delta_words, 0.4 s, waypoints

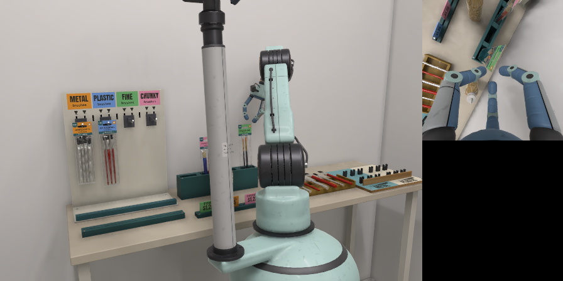R 174 215 1490, -36 93 -10, -40 -6 92, 28, tips 0 -21 146, 19 11 146, -19 11 146. Base. Camera 1410, 0 20 98, 100 1 0

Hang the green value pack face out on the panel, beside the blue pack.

R left 10 down 23 near 3 tipaway 0 close 14t500508500i495497500m505497500
